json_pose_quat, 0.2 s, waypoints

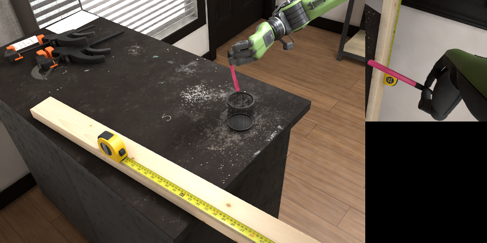R 489 -364 1157, 93 -15 -33, 19 97 11, 0, tips 18 35 106, 19 55 108, 6 45 64, -10 43 57. Camera 592 508 1709, 4 -75 -66, -100 4 -9
{"arm": {"position": [0.489, -0.364, 1.157], "rotation": [0.579, 0.112, 0.807, -0.011], "gripper": 0.000, "thumb": [0.018, 0.035, 0.106], "index": [0.019, 0.055, 0.108], "middle": [0.006, 0.045, 0.064], "ring": [-0.010, 0.043, 0.057]}}

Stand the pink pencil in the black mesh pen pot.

{"arm": {"position": [0.486, -0.370, 1.155], "rotation": [0.578, 0.089, 0.811, -0.011], "gripper": 0.001, "thumb": [0.018, 0.038, 0.105], "index": [0.020, 0.051, 0.106], "middle": [0.006, 0.044, 0.066], "ring": [-0.010, 0.042, 0.059]}}
